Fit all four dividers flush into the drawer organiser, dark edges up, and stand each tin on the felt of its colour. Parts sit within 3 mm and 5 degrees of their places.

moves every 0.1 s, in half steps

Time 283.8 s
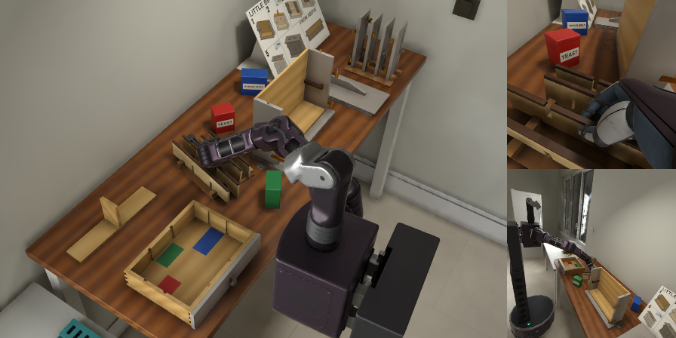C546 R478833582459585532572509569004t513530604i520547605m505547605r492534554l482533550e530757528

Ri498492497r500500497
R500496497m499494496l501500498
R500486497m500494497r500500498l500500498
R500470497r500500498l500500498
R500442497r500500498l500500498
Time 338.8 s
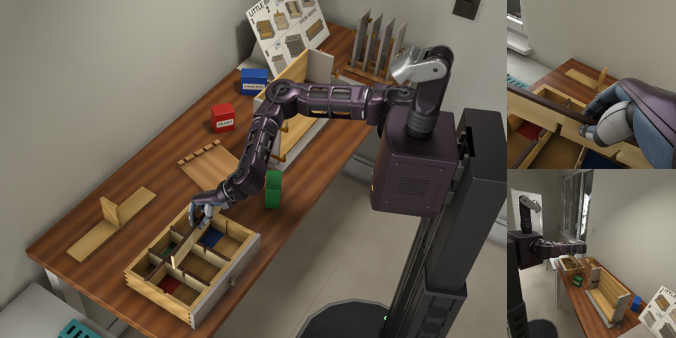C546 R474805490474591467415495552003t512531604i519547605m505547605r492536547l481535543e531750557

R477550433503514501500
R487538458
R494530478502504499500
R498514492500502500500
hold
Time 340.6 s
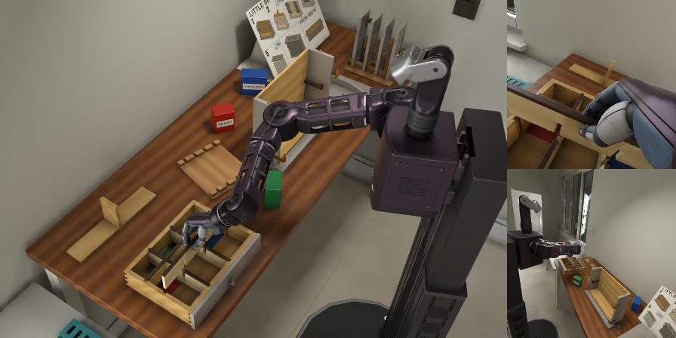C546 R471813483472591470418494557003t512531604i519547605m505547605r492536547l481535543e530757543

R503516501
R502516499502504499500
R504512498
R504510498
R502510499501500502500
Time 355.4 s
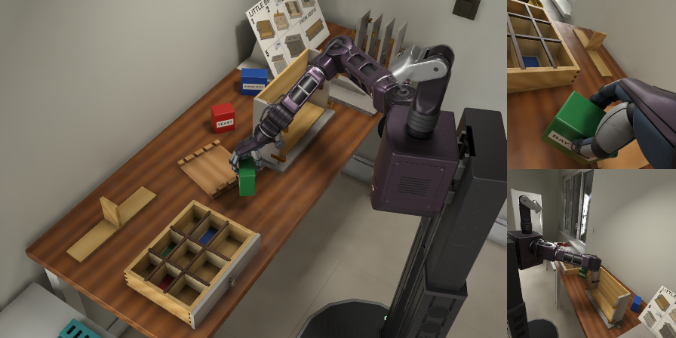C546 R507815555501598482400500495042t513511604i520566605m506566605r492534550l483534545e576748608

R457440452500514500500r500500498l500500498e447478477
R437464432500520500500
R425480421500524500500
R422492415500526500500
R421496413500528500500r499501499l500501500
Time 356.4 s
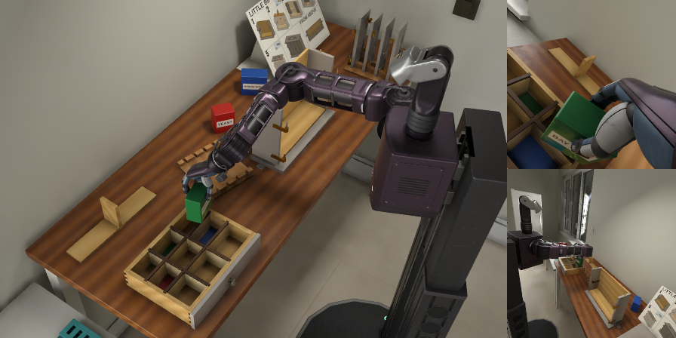C546 R471806519495598483407501535042t513511605i520566605m506566605r491535547l482535543e536749571

R422500415501526502500
R427506422501526502500
R435512429501524502500
R449516444501518502500
R470518465501510502500
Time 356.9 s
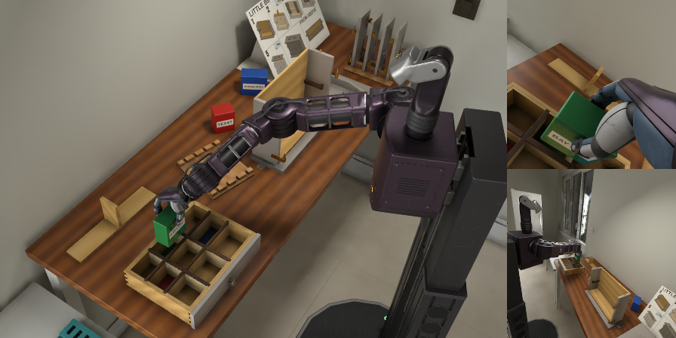C546 R454808500492598485416501554042t513511605i520566605m506566605r491536547l482535543e529753539

R487516486501504502500
hold
hold
hold
hold
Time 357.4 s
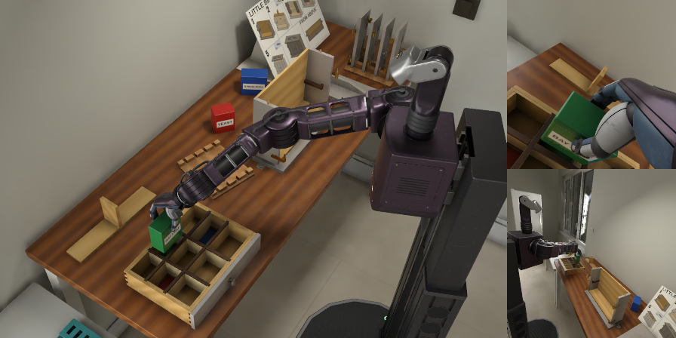C546 R452811499491598485417501555042t513511605i520566605m506566605r491536547l482535543e529755534

hold
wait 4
R502498499502502499500
R504500498503502496500
R504500498503504496500
R504502498
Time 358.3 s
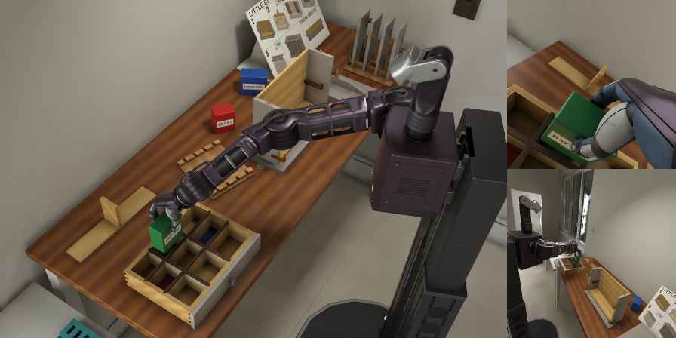C546 R452811499492599487418501557042t513511605i520566605m506566605r491536547l482535543e529755532

R503502496501502497500
R502504499
R502504499
R502506499
R502506499
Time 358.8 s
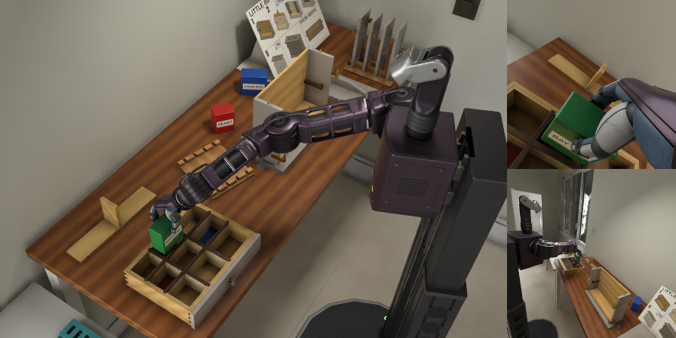C546 R452813499493599487418502557042t513511605i520566605m506566605r491536547l482535543e530756530

R502508499
R504510498
R504510498
R502506499
R502502499
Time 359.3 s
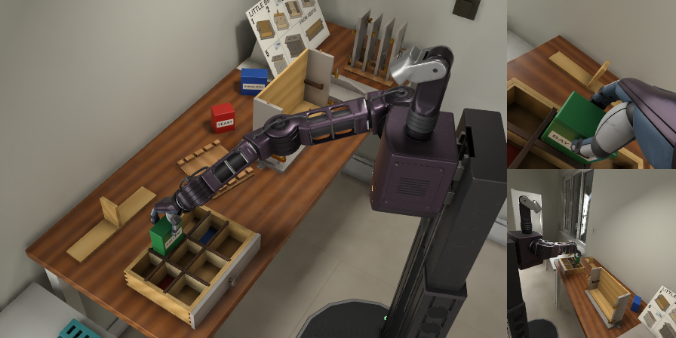C546 R452815499493599487418502557042t513511605i520566605m506566605r491536547l482535543e530757529

hold
hold
hold
R502500499501498502500
R501506497
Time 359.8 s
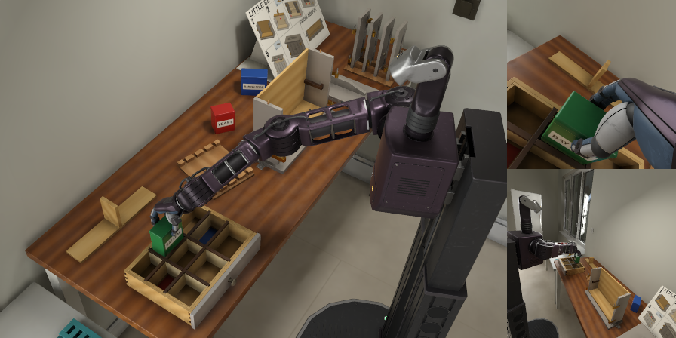C546 R452815499493599487418502557042t513511605i520566605m506566605r491536547l482535543e530757529

R503522496
R504538498499500503500
R503548501
R502548499
R504536498
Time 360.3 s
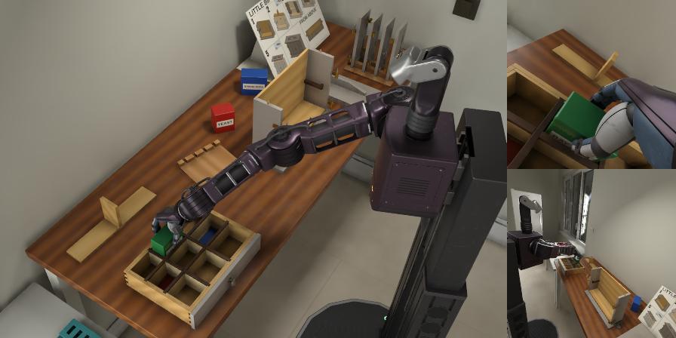C546 R452826498492599487418501557042t513511605i520566605m506566605r491536547l482535543e532763525

R504524498
R502510499
Rt502516497r500501500
hold
hold
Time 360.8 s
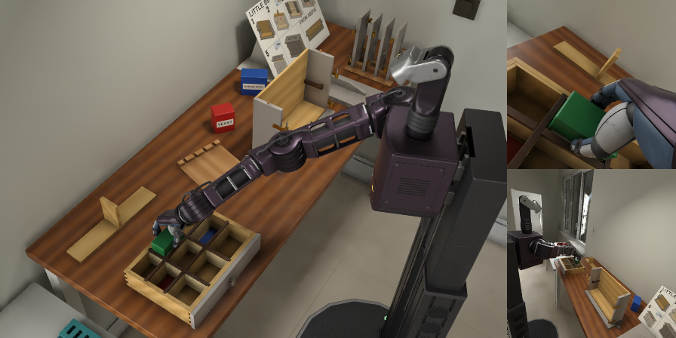C546 R452828498492599487418501557042t513511604i520566605m506566605r491536547l482535543e533765522

R502500499t501508499i500496499m499496499
Rt499500500i500499500m500500501r500499500
Rt499498500i500502500m500502500
Rt499496500i500505500m500505500
Rt500491500i500511500m500512500r500500501l500500501
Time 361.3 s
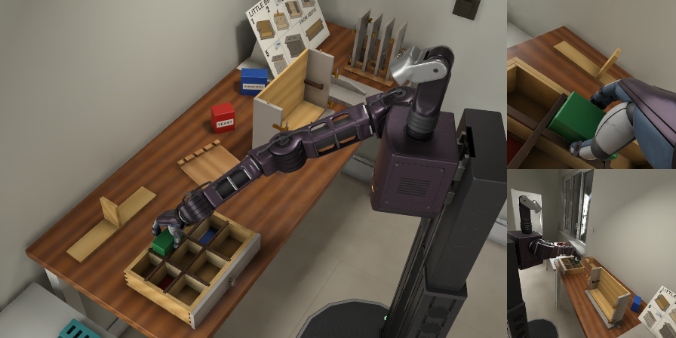C546 R452828498492599487418501557049t513507604i520569605m505569605r492535547l482535543e533765522

Rt500489500i500511500m500513500r500500503l500499503
Rt500493500r500499503
Rt500498500m500510500r500499506l500499505
Rm500503500r500499504
Rm500499500r500500503
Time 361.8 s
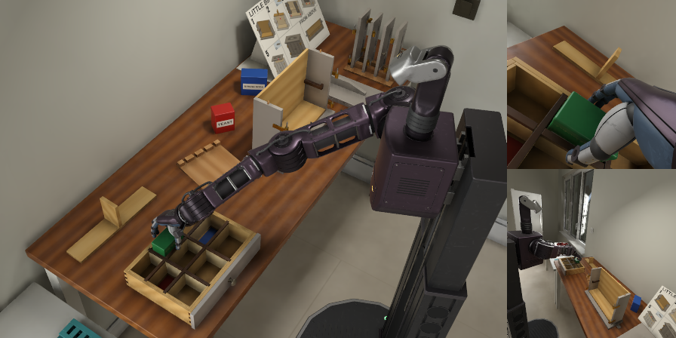C546 R452828498492599487418501557068t513500604i520578605m505581605r492534553l482533549e533765522

Rr500500502
hold
R502494499m500499500l501500501
R502492499r500500501
R502486499
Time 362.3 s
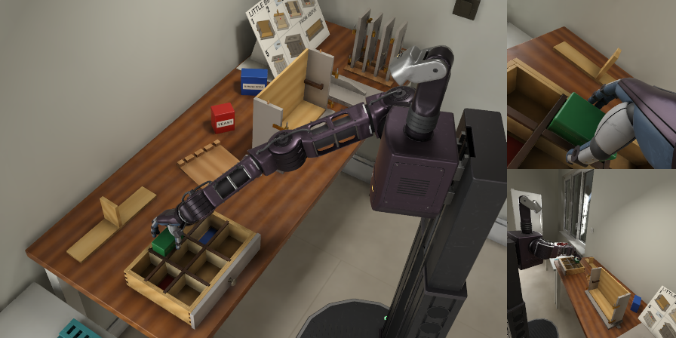C546 R452828498492599487418501557067t513500605i520578605m505579605r492534555l482533550e533765523

R502478499l500499500
R502462499
R502444499
R503440501
R504448498
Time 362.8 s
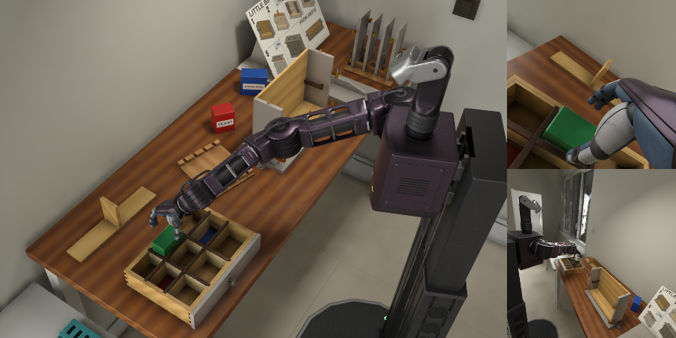C546 R452818498492599487418500557067t513500605i520578605m505579605r492534555l482532550e530760529

R504470498
R502486499
hold
hold
hold
B500497500
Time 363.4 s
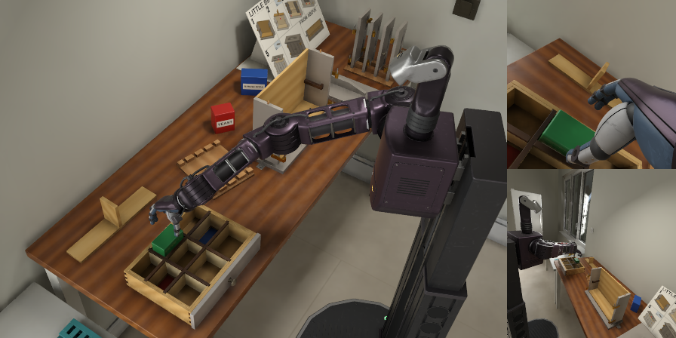C546 R452814499492599487418501557067t513500605i520578605m505579605r492534555l482532550e530758531

B502490500
B503480500
B505470500
B506460500
B508451500
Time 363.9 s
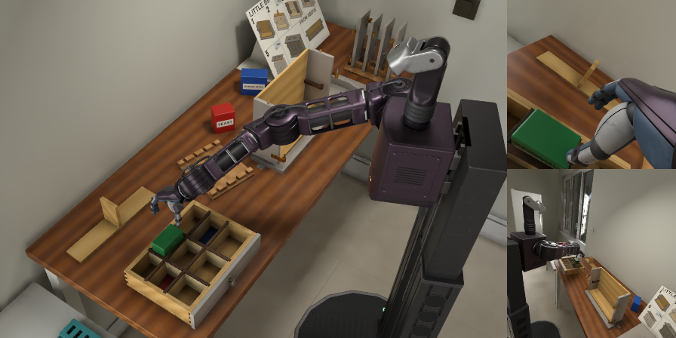C546 R452814510492599487418500557067t513500605i520578605m505579605r492534555l482532550e530758543

B509444500
B509440500
B510436500
B510435500
B510434499
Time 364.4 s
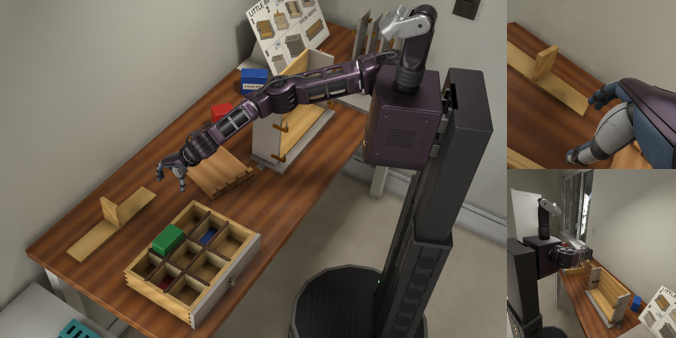C546 R453814539492599487418501557067t513500605i520578605m505579605r492534555l482532550e530758575

B510436499
B509441500
B508448500
B507454500
B506463500
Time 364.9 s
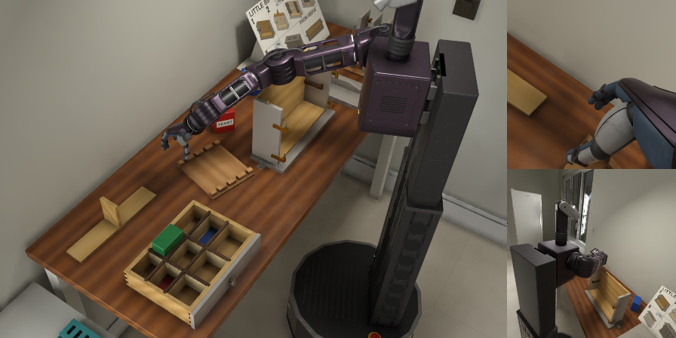C546 R453814571492599487418501557067t513500605i520578605m505579605r492534555l482532550e531758605

R502500495 B505472500
B503483500
hold
hold
hold
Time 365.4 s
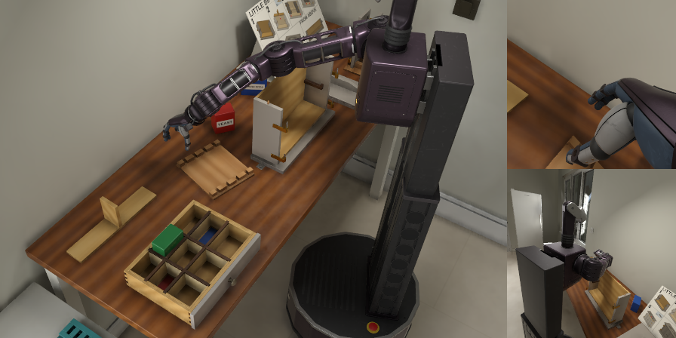C546 R453814581492599487418501557067t513500605i520578605m505579605r492534555l482532550e531758613

hold
hold
hold
hold
hold
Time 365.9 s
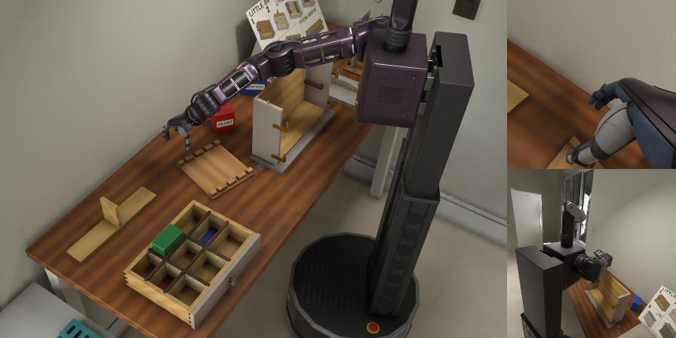C546 R453814581492599487418501557067t513500605i520578605m505579605r492534555l482532550e531758613

R507498506502496499500
R512498516502490499500
R521498534505480496500
R529500551506472493500
R535500561507464492500
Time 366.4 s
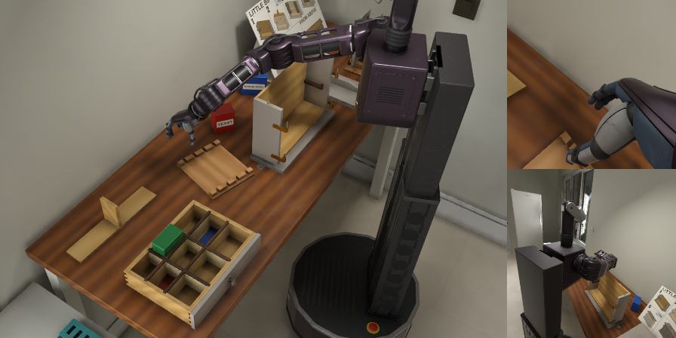C546 R457814587496599489411501546067t513500605i520578605m505579605r492534555l482532550e531757625

R537498564508462494500
R540498565510460493500
R541500567510460493500e522480589
R540500565510460493500e525480581
R537498564511462495500
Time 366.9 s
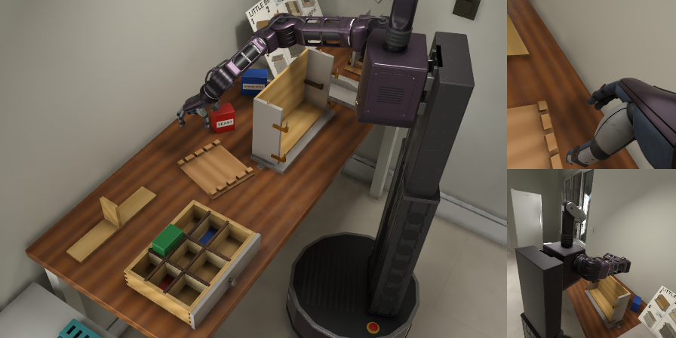C546 R466814604503600497401504514067t513500605i520578605m505579605r492534555l482532550e536754649

R540498565511460495500
R541498567512460497500
R543498566512460497500
R542500564513460498500
R542500564513460498500e543480557
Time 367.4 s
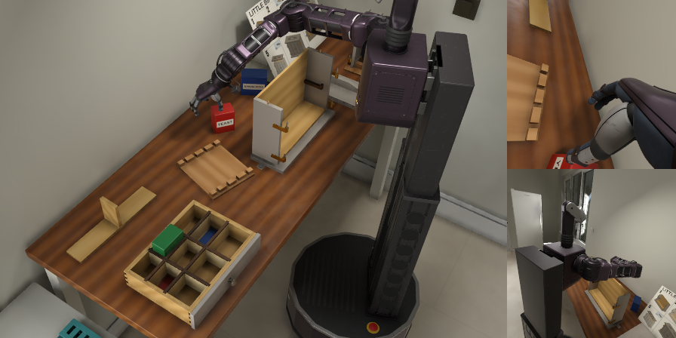C546 R476814621505599509402507480067t513500605i520578605m505579605r492534555l482532550e546751666

R541500567513460500500e546480555
R541498567512462501500e546482551
R543500566512462501500
R543498566512460501500
R543498566512460503500
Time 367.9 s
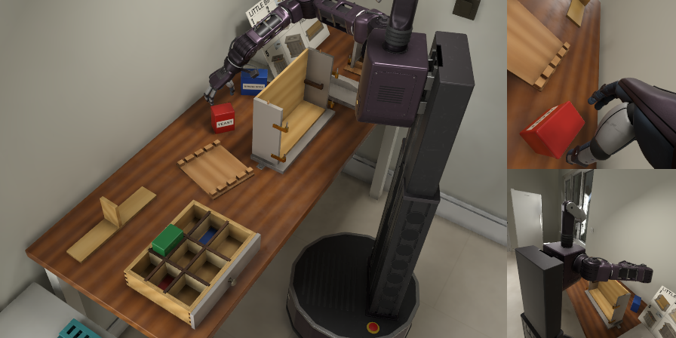C546 R485814637500598519413509452067t513500605i520578605m505579605r492534555l482532550e558747679

R543498566512460506500
R545500567512460506500
R543500568512460506500
R543500566512460506500
R543500568510460506500
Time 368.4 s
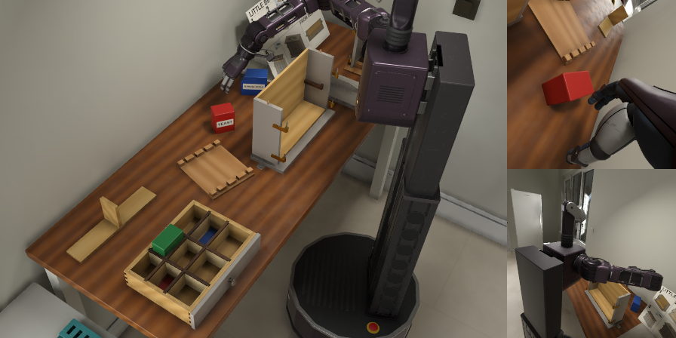C546 R496814657486595527436512424067t513500605i520578605m505579605r492534555l482532550e573745688

R543500568510460506500
R544500570509460509500
R542500569509460509500
R544502570509460509500
R542504569507460510500
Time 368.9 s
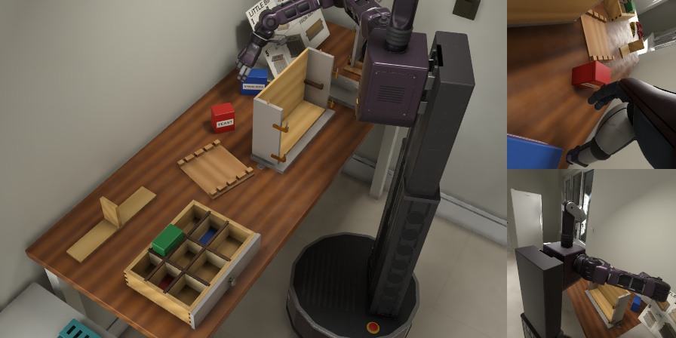C546 R507814675470592526464514408067t513500605i520578605m505579605r492534555l482532550e587746694

R540512565507462510500
R536520558505466511500
R525526539503476507500
R515526522502486504500
R503516507503494501500
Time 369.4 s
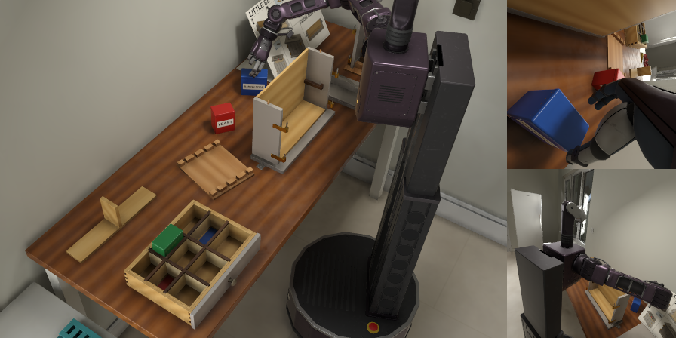C546 R514819687458589519486515402067t513500605i520578605m505579605r492534555l482532550e593749694

hold
R501500497
hold
hold
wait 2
R498498496
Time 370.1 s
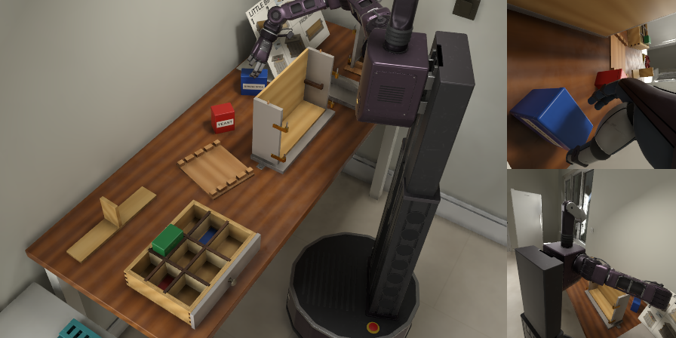C546 R514820687458589520486516402067t513500605i520578605m505579605r492534555l482532550e593749694

hold
hold
hold
R500506500500498500500
R499516503500496500500e486502498
R497530504
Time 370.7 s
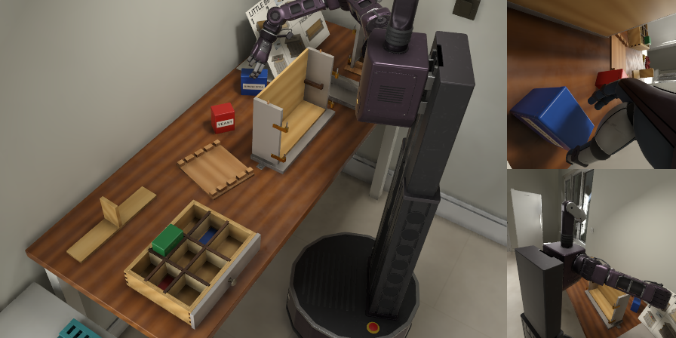C546 R514821688458589519488516402067t513500605i520578605m505579605r492534555l482532550e591750694

R496538502
R500536500
R501526497
R503512496
hold
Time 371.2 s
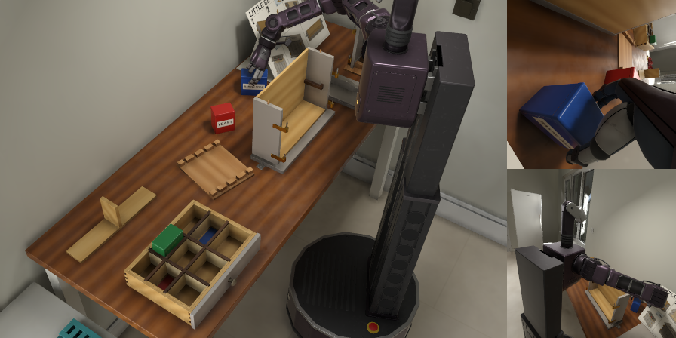C546 R513829688458589519488516402067t513500605i520578605m505579605r492534555l482532550e588753693

hold
hold
Rt500505500i500495500m500495500
hold
Rt500505500i500495500m500495500
Rt500505500i500495500m500495500
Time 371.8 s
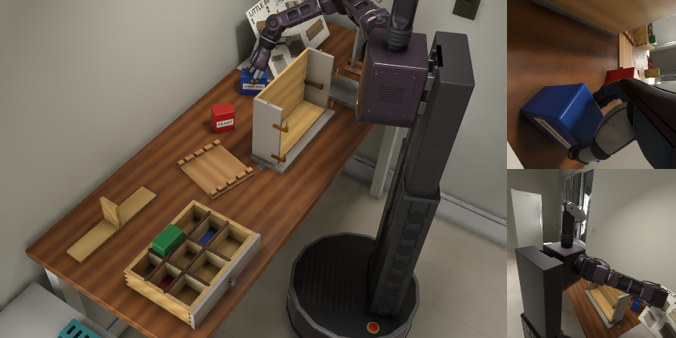C546 R513829688458589519488516402059t513504605i520574605m505575605r492534555l482532550e589753693

Rt500505500i500495500m500495500
Ri500495500m500495500
Rt500499500i500499500m500495500
Rt500505500i500497500m500498500
Rt500512500i499495500m500496499r500500498l500501498
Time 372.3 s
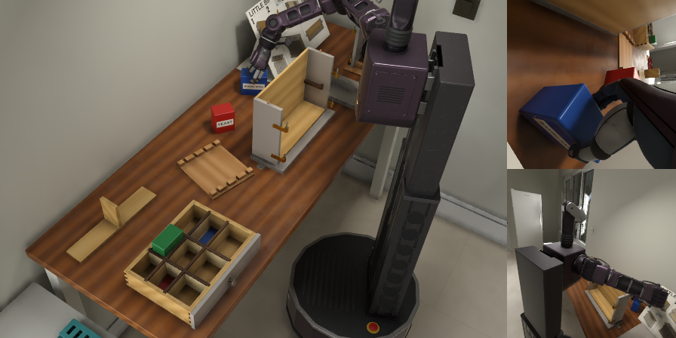C546 R513829688458589519488516402052t513505604i520570605m505570606r492534555l482532550e589753693

Rt500518499i499493500m500494499l501500498
R501494497r500500497
R500484496t501516498i500492499m500493498l501500498
R500464496m500492498r500500498
R500442496r500500498l500500498
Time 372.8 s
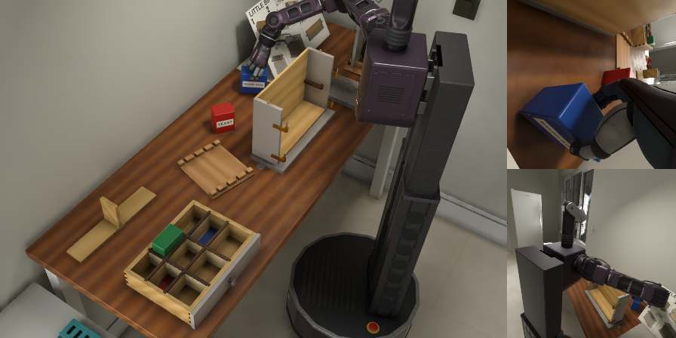C546 R513825688458589519488516402049t513508605i520570605m506570605r492534552l483533547e590751694

R501420497r500500498l500500498
R501406497
R501404497r500500498l500500498
R501412497
R501432497
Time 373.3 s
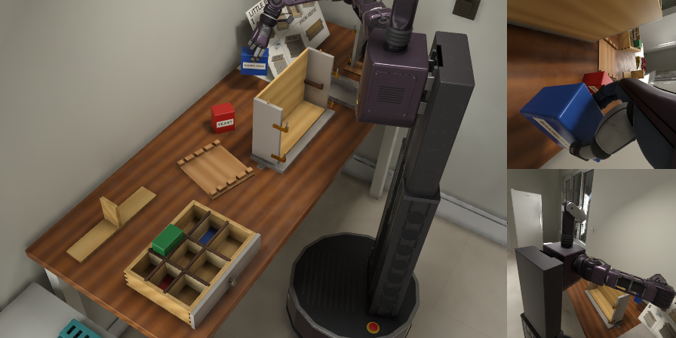C546 R513803688458588519488516402049t513508605i520570605m506570605r492534549l482533544e595745695

R501452497r500501498l500501499
R501472497
R501486497
hold
hold
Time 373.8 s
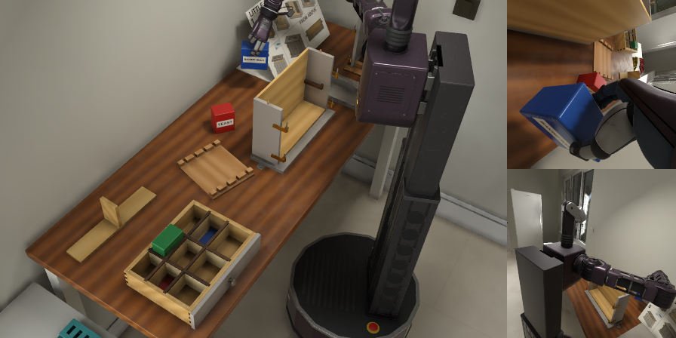C546 R513799688458589519488516402049t513508605i520570605m506570605r492535548l482534543e596743695

Rr499501499l500501500 B500501500
B503506503
B509515508
B515526513
B520537518
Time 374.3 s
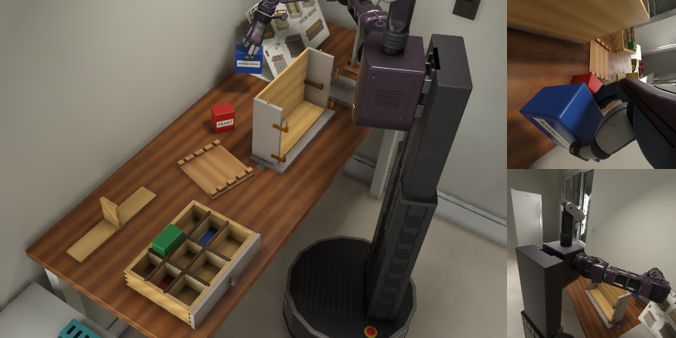C546 R506799679457588518491515402049t513508605i521570605m506570605r491536547l482535543e590743690

B525546522
B529552526
B531556528
B531559530
B531559529
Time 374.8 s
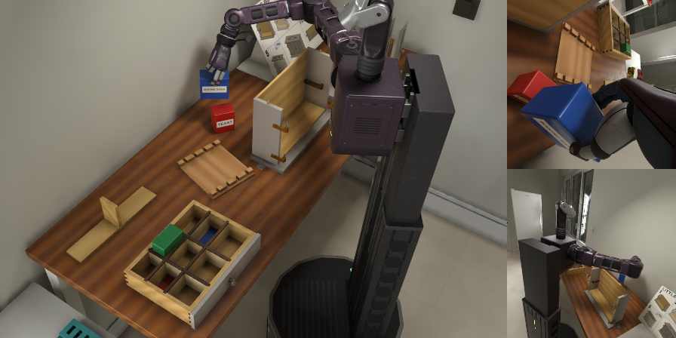C546 R479799645456589514499516401049t513508605i521570605m506570605r491536547l482535543e561743662

B530556528
B528550525
B524544522
B520535518
B514525513
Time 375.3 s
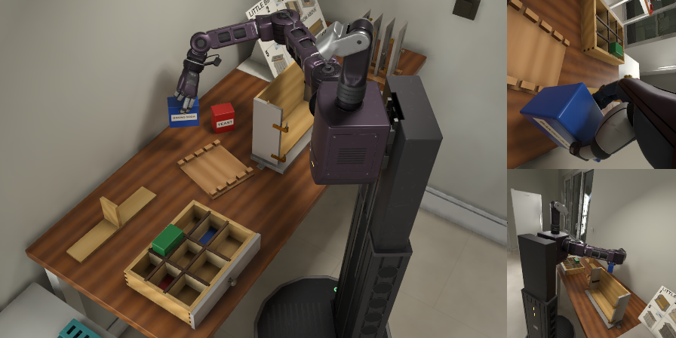C546 R455799608455589510509516402049t513508605i521570605m506570605r491536547l482535543e536743634

B508514507
hold
hold
hold
hold
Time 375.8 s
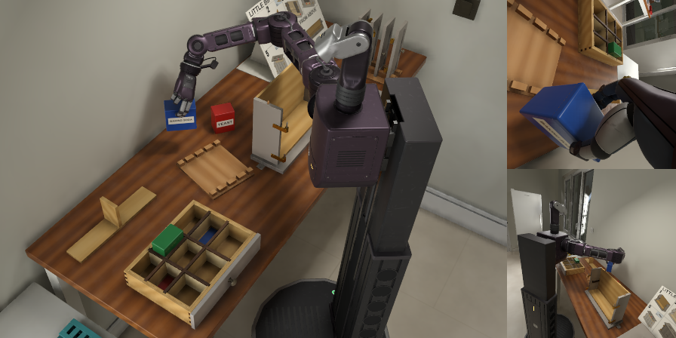C546 R454799606455589510509515402049t513508605i521570605m506570605r491536547l482535543e533743630

hold
hold
hold
hold
R506494488500498500500
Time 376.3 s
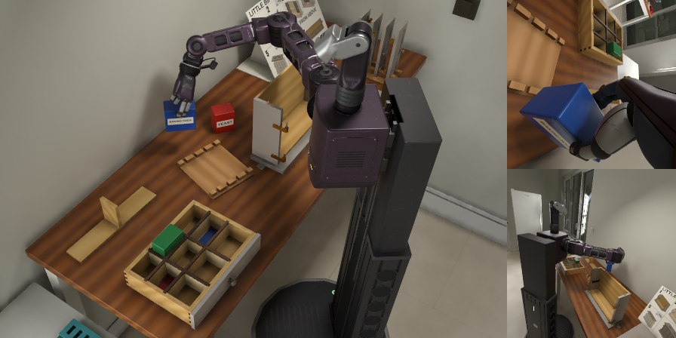C546 R454799605455589510509516402049t513508605i521570605m506570605r491536547l482535543e533743630

R508492473500494500500
R516492445500486500500
R523494423500480500500
R529496403500476498500
R533496394500474498500
